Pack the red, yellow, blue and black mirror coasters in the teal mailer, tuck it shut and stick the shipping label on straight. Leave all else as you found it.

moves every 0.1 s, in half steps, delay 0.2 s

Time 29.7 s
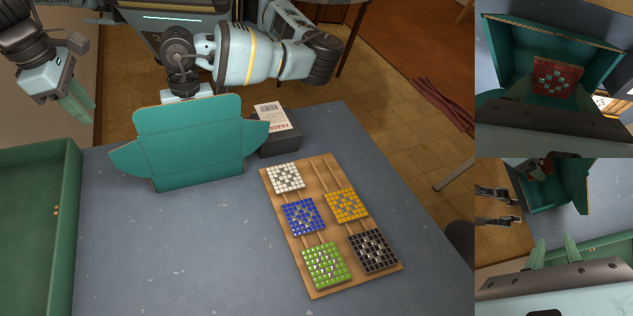C554 R431595347521598502520498402035e372558404 L476627357506598481596499526081e548586383

hold
hold
L506524504
L510552506
L508574504
L504582502
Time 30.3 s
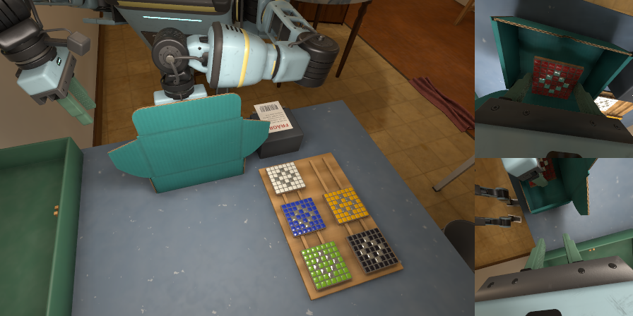C554 R431595347521598502520498402035e372558404 L476632358506598480596500526081e548589383

L500570500
L500550500e502518502
L500532500
L500522500
L500512500
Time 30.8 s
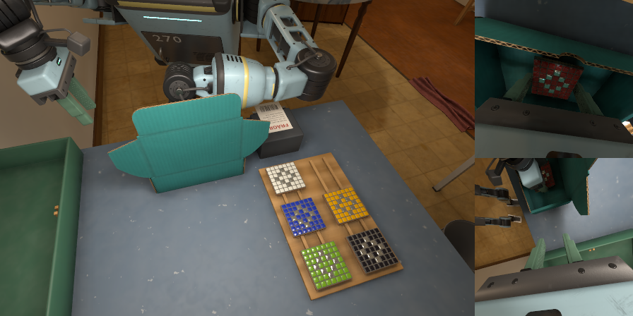C554 R431595347521598502520498402035e372557404 L477648358506598480596500526081e550597384

hold
hold
L500500500
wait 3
L500500500500500500519
hold
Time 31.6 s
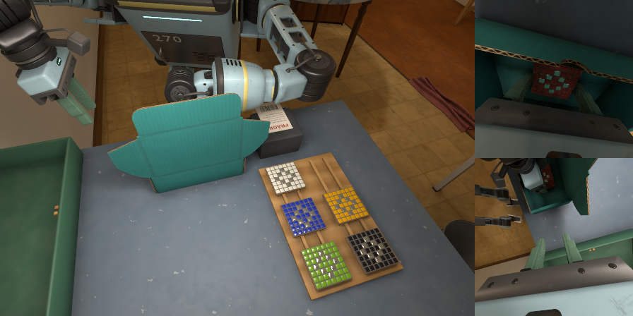C554 R431595347521598502520498402035e372558404 L477650358505598480596500526081e550598384

hold
hold
L500488500
L500460500
L500432500
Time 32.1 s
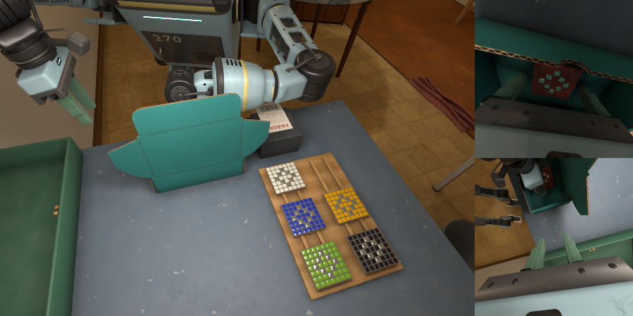C554 R431595347521598502520498402035e372558404 L477648358505598480596500526100e550598384

L500408502
L508398504e506442502
L530406509e530426513
L558430519e554442525
L586468526e579480537
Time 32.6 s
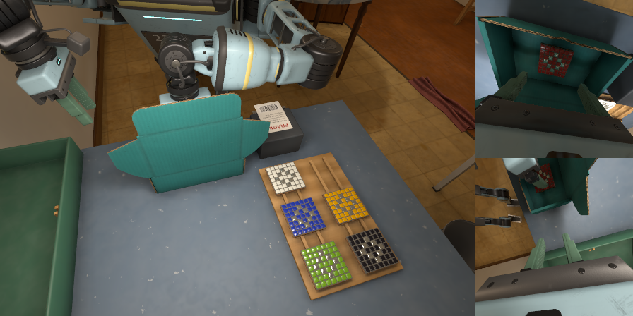C554 R431595347521598502520498402035e372557404 L481623359505598480597500526100e552584385

L601496530e597504548
L607506530e599510558
L605506532
L605506532
L607506528
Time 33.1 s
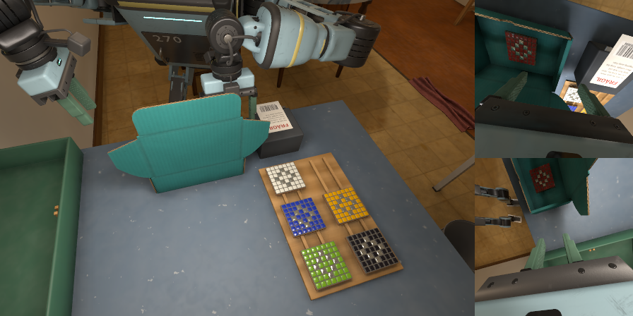C554 R431595347521598502520498402035e372558404 L506622367505598480597500526100e577583399

L606508524
L606508512
L606510492
L601512470
L589512446e521504538
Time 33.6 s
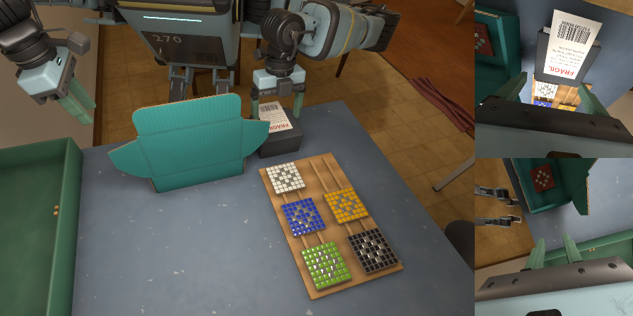C554 R431595347521598502520498402035e372558404 L536624371505598480597500526100e597587422

L577512427500500500500e504498508
L562512413
L552514405
L548512401
L546512399
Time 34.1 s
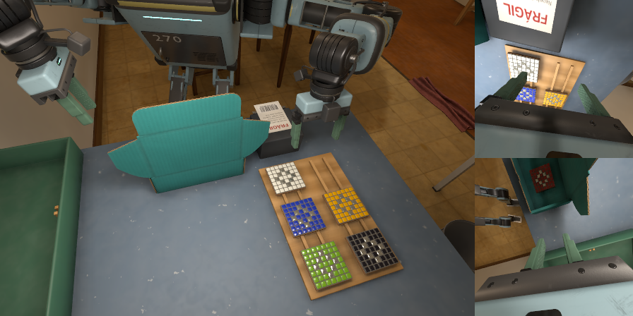C554 R431595347521598502520498402035e372558404 L556628350505598480597500526100e597588424

L544512399
L540512409
L531508425
L521506448
L508502474
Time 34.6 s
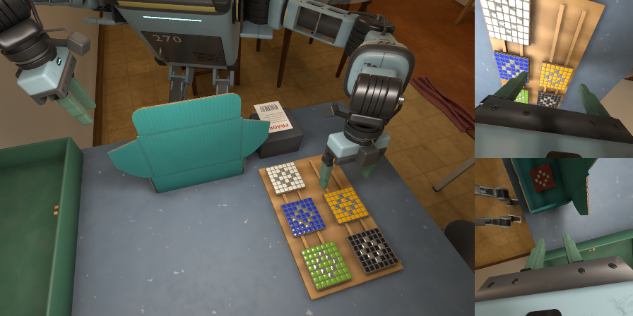C554 R431595347521598502520498402035e372557404 L569631324505598480597500526100e588589410

hold
hold
L498500500
hold
L500502500
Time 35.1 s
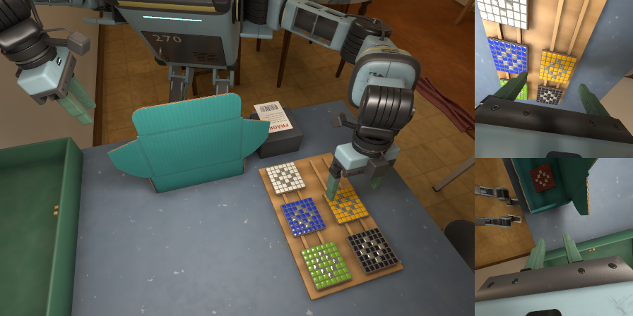C554 R431595347521598502520498402035e372558404 L569631323505598480597500526100e586589408

L504520496
L508544492500498500500
L506558492
L504554494500498500500
L502542498
L500530500
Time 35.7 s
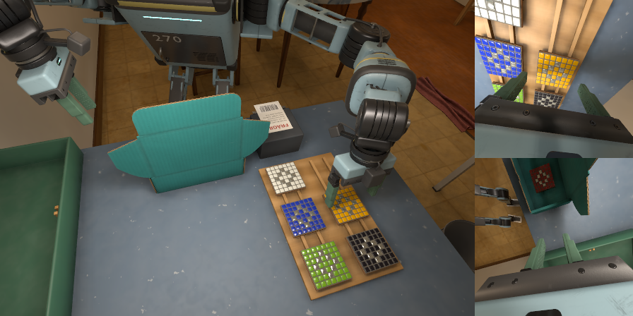C554 R431595347521598502520498402035e372558404 L571642321506598480596500527100e586594407

L500516500
L500506500
hold
L500500500500500500475
hold
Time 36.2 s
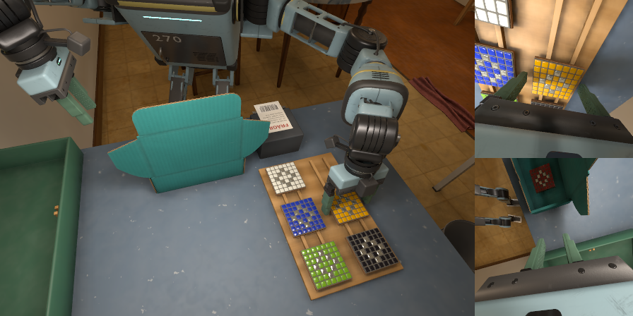C554 R431595347521598502520498402035e372558404 L571646321506598480596500528100e586595407

hold
hold
hold
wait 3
L500470502
L498438504e502470500
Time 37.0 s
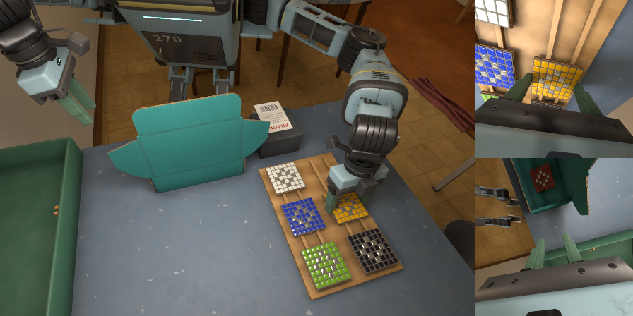C554 R431595347521598502520498402035e372558404 L571647321506598480596500528081e586595407

L490418516
L483416534
L471434559
L463458579
L458480589
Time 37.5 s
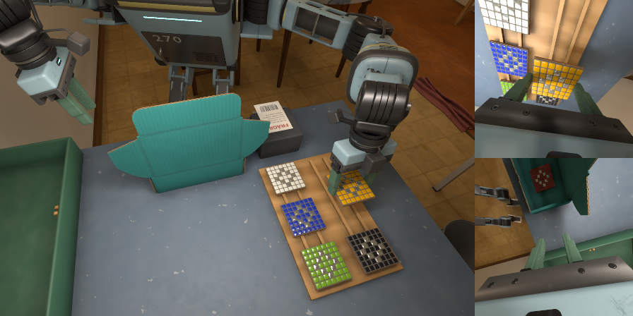C554 R431595347521598502520498402035e372558404 L567627329506598480596500528081e589588411

L454492591
L452500593
L452500593
L448500589502502502500e519492534
L439500583
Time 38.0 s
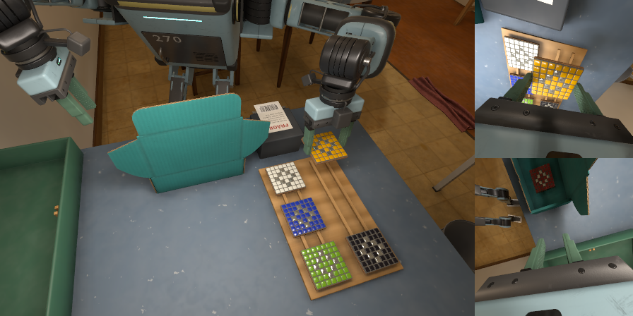C554 R431595347521598502520498402035e372558404 L555624354506598479596500528081e598589424

L427500571
L415502558
L405504534
L398502514
L398502496500500500500e443490417
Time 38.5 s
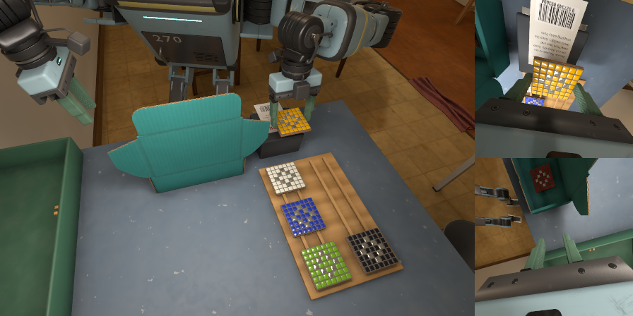C554 R431595347521598502520498402035e372558404 L534624371505598480596500527081e596587421

L398504482
L398502474
L399502470
L401502470
L401502470e413490442
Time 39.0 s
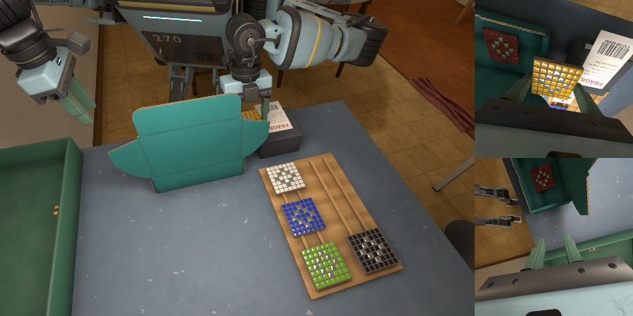C554 R431595347521598502520498402035e372558404 L506625367506598480596500527081e576586398

L401502470
L405502472
L424502477
L446502483500502500500
L472500491
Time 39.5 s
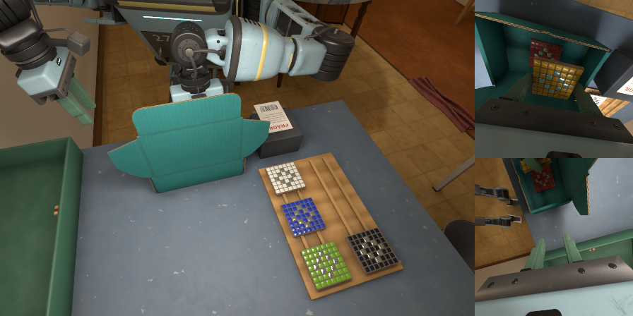C554 R431595347521598502520498402035e372557404 L480626359506598480596500527081e552585385

hold
hold
hold
L502524500
L502552500
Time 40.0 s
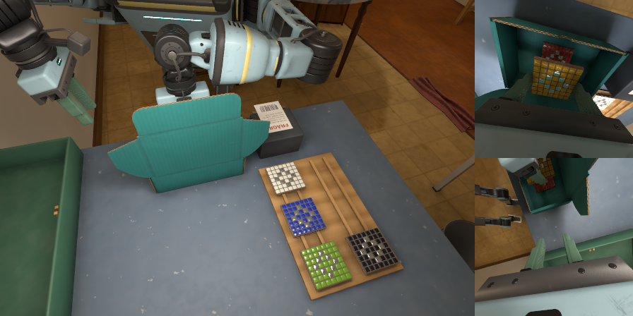C554 R431595347521598502520498402035e372557404 L477626358506598480597500526081e548585383

L500572500e504530500
L500576500
L500562500
L500542500
L500530500
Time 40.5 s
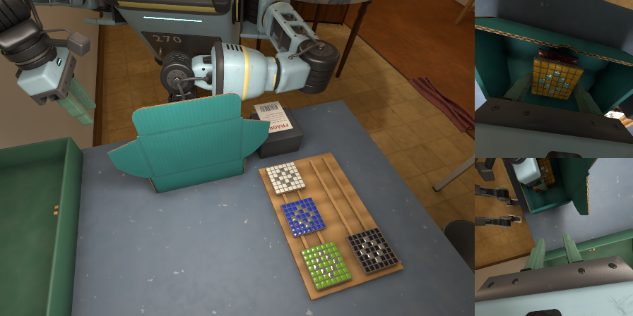C554 R431595347521598502520498402035e372558404 L477644358506598481597500526081e550593384

L500522500
L500512500
hold
hold
L500500500
hold
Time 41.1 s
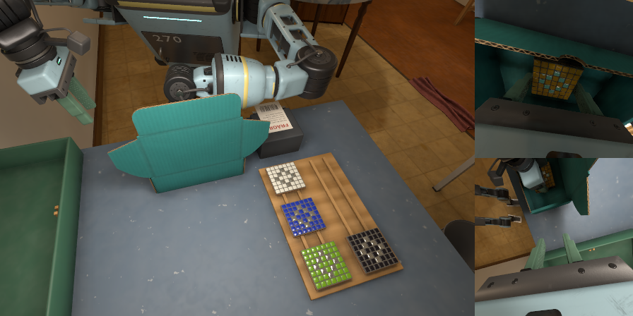C554 R431595347521598502520498402035e372558404 L477647358505598480597500526081e550596384

hold
hold
L500500500500500500519
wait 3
L500498500
L500478500
